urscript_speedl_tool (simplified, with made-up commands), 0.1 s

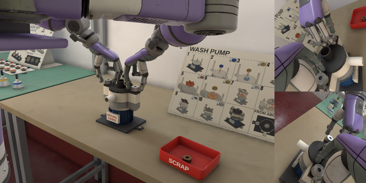R 0 259 787, 0 100 0, -82 0 57, 31, tips 15 24 124, 24 70 126, 6 70 126, -10 40 66. L -102 260 859, -1 100 0, -100 -1 -2, 31, tips 15 -24 124, 24 -70 125, 6 -69 125, -10 -40 66. Base. Camera 416, 1 33 94, 100 -3 0

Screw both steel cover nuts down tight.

right: speedl(in_tool([0.000, 0.000, 0.000, 0.00, -0.01, -1.54]), a=5)
right: rq_move(172)
right: set_thumb([0.000, 0.000, 0.000])
right: set_index([0.000, 0.000, 0.000])
right: set_middle([0.000, 0.000, 0.000])
right: set_ring([0.000, 0.000, 0.000])
left: speedl(in_tool([0.000, 0.000, 0.000, 0.03, 0.01, -1.50]), a=5)
left: rq_move(173)
left: set_thumb([0.000, 0.000, 0.000])
left: set_index([0.000, 0.000, 0.000])
left: set_middle([0.000, 0.000, 0.000])
left: set_ring([0.000, 0.000, 0.000])
set_base([0.000, 0.000, 0.00])
